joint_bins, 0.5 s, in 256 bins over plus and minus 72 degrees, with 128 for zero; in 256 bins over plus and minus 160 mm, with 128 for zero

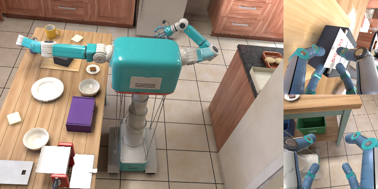R joints 41 53 -24 124 -87 71 -63, 391 -123 1100, 11 76 -65, 63 -55 -54, 69, tips 0 -42 123, 41 0 123, 0 41 123, -42 0 123. L joints 0 91 -29 48 -23 94 -76, 283 657 990, 30 -72 -63, 82 -15 56, 32, tips 0 23 123, 23 0 123, 0 -22 123, -22 0 123. Torso joints 506. Base. Camera -1225 199 2329, 64 -11 -76, -4 -99 11

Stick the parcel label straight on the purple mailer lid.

128 128 128 128 128 128 128 140 128 128 128 128 128 128 128 128 128 128 128 128 128 128 128 129 128 127 128 64 128 128 128 128 128 128 128 128 128 128 128 128 128 128 128 128
